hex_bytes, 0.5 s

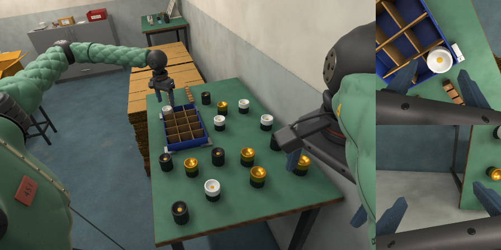R 182 318 215, 0 100 0, -44 0 90, 110. L -170 534 902, 0 100 0, -82 0 57, 68. Base. Camera 638, -7 61 79, 99 12 0

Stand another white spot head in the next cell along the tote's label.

7F47FB8098008008000005313CB6B6800800800621801800803
